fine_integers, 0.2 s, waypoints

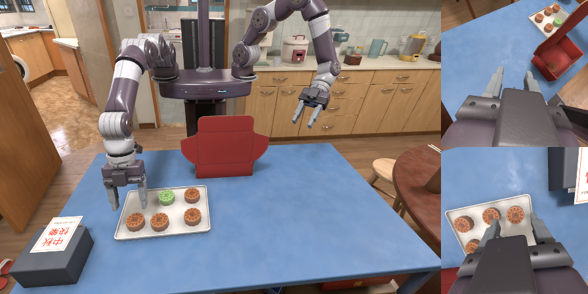R 678 -239 92, 26 1 -97, 1 -100 -1, 66. L 448 331 210, 53 -52 -67, -71 -71 -1, 46. Base. Camera 1124 -35 566, -83 9 -55, 10 100 1
67821,-23868,9188,-31077,-97,-4077,6650,44825,33102,20961,24227,-10062,10847,4599,0,0,0

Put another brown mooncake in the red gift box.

67841,-23867,9202,-31080,-94,-4154,6650,44787,33119,20971,24221,-10063,10848,4599,6,14,1
